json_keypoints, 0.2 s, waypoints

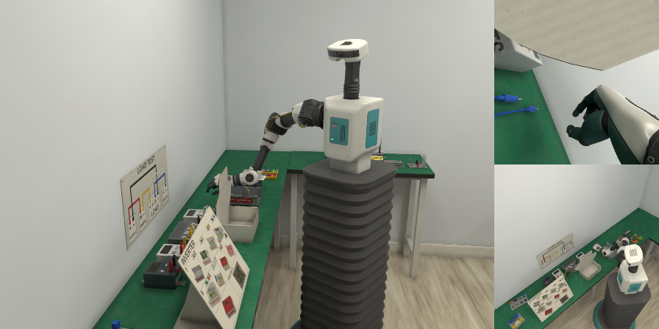R 177 -679 97, 16 -72 -67, 78 -32 54, 9, tips 15 30 125, 16 63 126, 7 44 74, -10 41 66, -21 40 59. Base. Camera 1626 973 920, -69 -66 -30, -69 72 -1
{"arm": {"points": [157.1, -591.8, 177.6, 165.5, -674.3, 89.6, 187.8, -683.4, 104.9], "thumb": [15.2, 29.8, 124.8], "index": [15.5, 62.9, 125.7], "middle": [6.5, 43.8, 73.9], "ring": [-9.8, 40.5, 66.0], "little": [-21.2, 39.6, 59.3]}, "base": [0.0, 0.0, 0.000]}

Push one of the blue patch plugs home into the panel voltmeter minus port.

{"arm": {"points": [166.0, -596.9, 167.7, 178.7, -682.2, 83.0, 203.5, -686.6, 95.8], "thumb": [15.2, 30.4, 124.2], "index": [15.4, 63.2, 125.8], "middle": [6.5, 43.0, 73.7], "ring": [-9.8, 40.7, 66.1], "little": [-21.0, 39.5, 59.3]}, "base": [-0.2, -0.1, 0.000]}
